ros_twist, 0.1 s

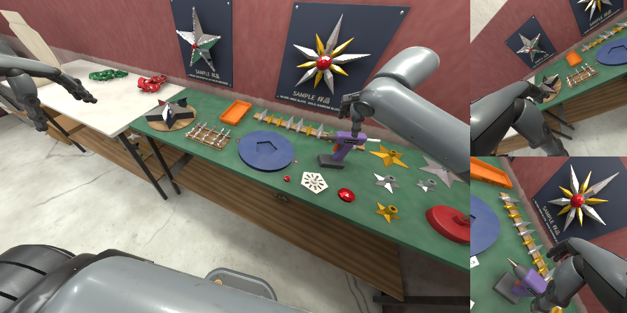R 631 -253 1028, 2 -25 -97, 100 10 -1, 85, tips 17 -3 124, 28 97 125, 6 100 125, -17 99 121. L 352 477 1141, 0 0 -100, -100 0 0, 96, tips 17 13 122, 29 -106 123, 6 -107 125, -18 -107 121. Base. Camera 127 18 1344, 65 15 -75, 23 -97 0

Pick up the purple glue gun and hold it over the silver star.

right_twist: {linear: {x: 0.004, y: -0.045, z: -0.118}, angular: {x: 0.00, y: 0.00, z: 0.00}}
right_gripper: {position: 0.077}
right_thumb: {thumb_x: 0.001, thumb_y: 0.019, thumb_z: 0.000}
right_index: {index_x: 0.003, index_y: -0.015, index_z: 0.002}
right_middle: {middle_x: 0.000, middle_y: -0.016, middle_z: 0.000}
right_ring: {ring_x: 0.001, ring_y: -0.016, ring_z: 0.000}
left_twist: {linear: {x: 0.000, y: 0.000, z: 0.000}, angular: {x: 0.00, y: 0.00, z: 0.00}}
left_gripper: {position: 0.096}
left_thumb: {thumb_x: 0.000, thumb_y: 0.000, thumb_z: 0.000}
left_index: {index_x: 0.000, index_y: 0.000, index_z: 0.000}
left_middle: {middle_x: 0.000, middle_y: 0.000, middle_z: 0.000}
left_ring: {ring_x: 0.000, ring_y: 0.000, ring_z: 0.000}
cmd_vel: {linear: {x: 0.000, y: 0.000}, angular: {z: 0.00}}
